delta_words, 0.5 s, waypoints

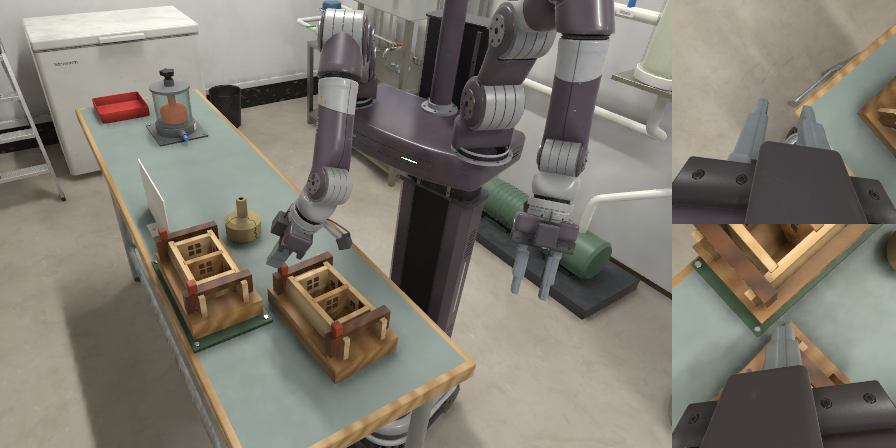R -100 647 778, -47 88 12, 1 -13 99, 0. L 345 564 621, -15 89 -44, -95 0 32, 34. Base. Camera 782, 2 58 81, 100 -3 0

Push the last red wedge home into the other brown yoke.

R right 3 up 6 away 5 tipaway 1 tipright 1 L left 1 down 1 near 2 tipaway 0 open 30 B500500500
